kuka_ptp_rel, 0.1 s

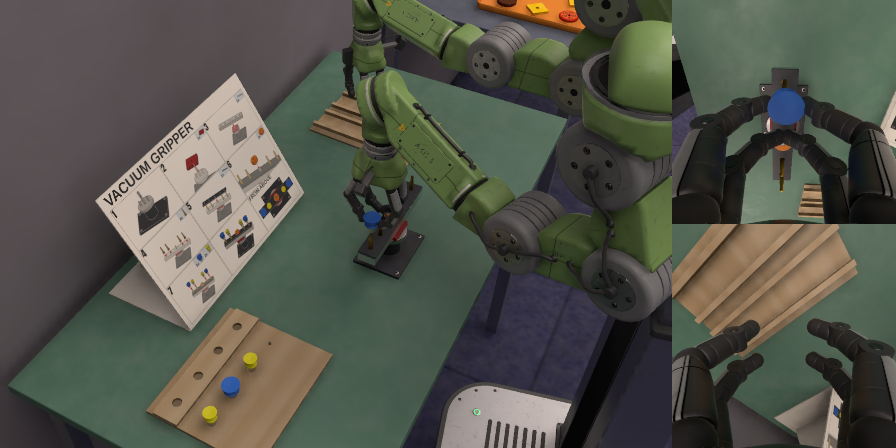R joints 25 5 65 29 137 123 -16, 526 -409 129, 0 0 -100, -61 79 0, 43, tips 18 -30 146, 18 29 146, -18 30 146, -18 -29 146. L joints -33 -24 83 51 55 -141 -104, 409 -20 167, 0 0 -100, 98 -22 0, 21, tips 18 20 146, 18 -17 146, -18 -5 145, -18 4 145. Torso joints 795. Base. Camera 227 949 1130, 18 -68 -71, -97 -26 0

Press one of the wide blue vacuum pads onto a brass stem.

R: GRIP(42.7)
L: PTP_REL {A1 0.00, A2 0.06, A3 -0.87, A4 0.38, A5 -0.61, A6 0.84, A7 -0.62}
L: GRIP(6.8)
